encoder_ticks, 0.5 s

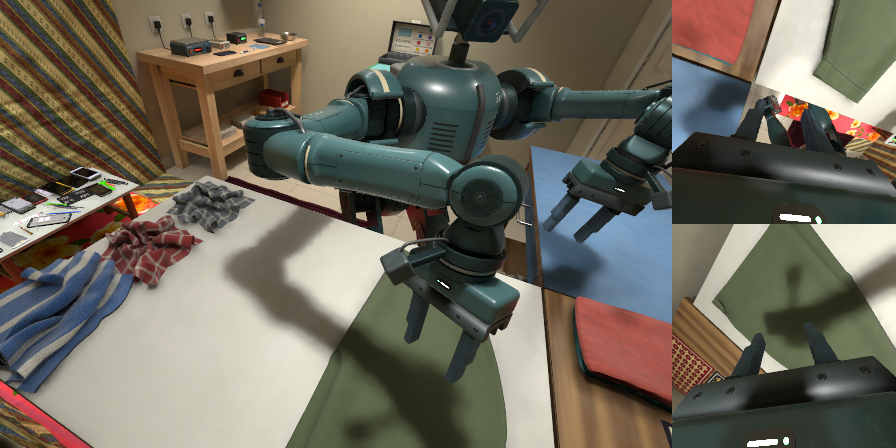R joints 100 53 -88 88 -97 95 -69, 542 -338 921, 20 -13 -97, -96 -23 -17, 56. L joints 108 25 -93 97 115 -86 39, 417 31 935, -10 -16 -98, -54 -82 18, 50. Torso joints 254. Base. Camera 687 -544 1275, -72 31 -62, 34 94 7
3186,2653,1052,3048,942,3132,1259,56,3277,2332,993,3148,3357,1067,2488,50,254,0,0,2048

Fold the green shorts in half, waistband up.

3184,2656,1061,3129,960,3162,1428,56,3277,2332,993,3148,3357,1067,2488,50,254,0,0,2048
